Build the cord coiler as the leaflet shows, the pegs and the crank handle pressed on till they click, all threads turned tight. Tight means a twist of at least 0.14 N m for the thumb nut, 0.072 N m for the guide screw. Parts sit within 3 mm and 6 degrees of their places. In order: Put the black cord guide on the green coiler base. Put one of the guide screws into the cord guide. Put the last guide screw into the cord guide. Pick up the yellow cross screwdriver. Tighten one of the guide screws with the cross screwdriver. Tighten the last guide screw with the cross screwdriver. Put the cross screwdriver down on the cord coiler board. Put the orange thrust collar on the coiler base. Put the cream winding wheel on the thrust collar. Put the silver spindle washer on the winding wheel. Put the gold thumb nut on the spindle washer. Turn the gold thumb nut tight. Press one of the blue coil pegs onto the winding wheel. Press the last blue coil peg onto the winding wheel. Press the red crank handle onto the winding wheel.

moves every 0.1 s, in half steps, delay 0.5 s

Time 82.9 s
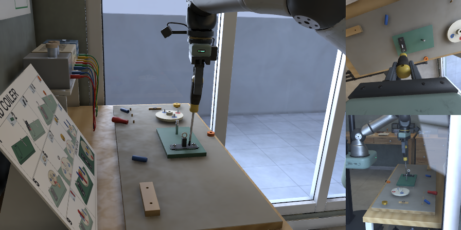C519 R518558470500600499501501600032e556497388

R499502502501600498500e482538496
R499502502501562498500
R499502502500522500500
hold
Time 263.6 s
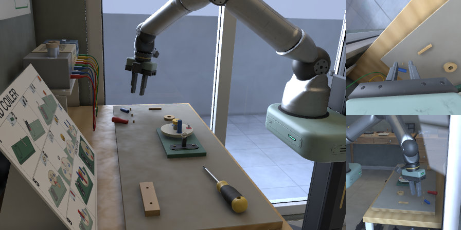C519 R468588565488599494593509465028e535492513

R488506485489468494500
R488506487489468494500
R488506485489466496500
R486506486488468498500
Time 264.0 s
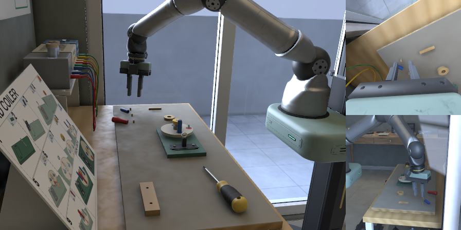C519 R465589562497599487600501490028e531497518

R486504485486468497500
R488506485487468495500
R490506488486470497500
R488504487485472499500
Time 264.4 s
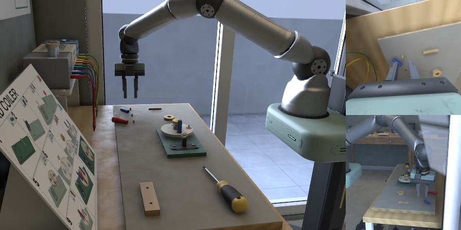C519 R462591559507598479599497516028e528503523

R490502492490478499500
R494504494494486500500
R499502497
hold
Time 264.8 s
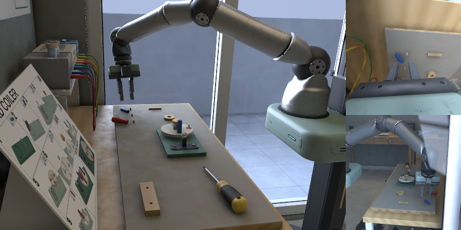C519 R459592555515595473591497541028e525510529

R501498498500500500500
hold
R500500500
hold
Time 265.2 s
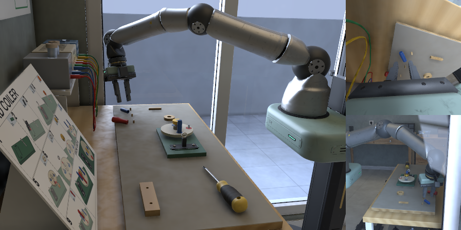C519 R458593554520593469584500554028e524514532

R498504499
R498510499
R500518500
R500526500
R500530500
